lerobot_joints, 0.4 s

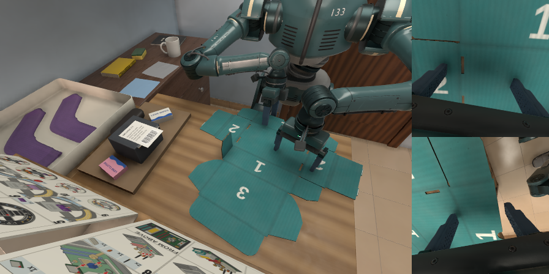R joints 68 29 -82 133 -122 99 19, 326 -52 15, 27 8 -96, -95 19 -25, 80. L joints 84 22 -90 88 -96 88 -133, 480 57 15, 1 0 -100, -34 -94 0, 110. Torso joints 361. Base. Camera 934 -7 526, -61 -32 -73, -41 91 -5
{"right_j1.pos": 67.8, "right_j2.pos": 29.0, "right_j3.pos": -81.9, "right_j4.pos": 133.1, "right_j5.pos": -122.4, "right_j6.pos": 99.0, "right_j7.pos": 18.9, "right_grip.pos": 73, "left_j1.pos": 83.8, "left_j2.pos": 21.7, "left_j3.pos": -89.7, "left_j4.pos": 88.3, "left_j5.pos": -96.0, "left_j6.pos": 87.6, "left_j7.pos": -133.3, "left_grip.pos": 100, "t1.pos": 360.6, "forward.pos": 0.0, "left.pos": 0.0, "turn_left.pos": 0.0}

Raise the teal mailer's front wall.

{"right_j1.pos": 69.7, "right_j2.pos": 30.0, "right_j3.pos": -79.6, "right_j4.pos": 131.0, "right_j5.pos": -119.2, "right_j6.pos": 98.5, "right_j7.pos": 15.8, "right_grip.pos": 73, "left_j1.pos": 82.6, "left_j2.pos": 20.7, "left_j3.pos": -91.7, "left_j4.pos": 87.1, "left_j5.pos": -98.1, "left_j6.pos": 87.0, "left_j7.pos": -133.2, "left_grip.pos": 100, "t1.pos": 359.3, "forward.pos": -0.1, "left.pos": 0.1, "turn_left.pos": 0.0}
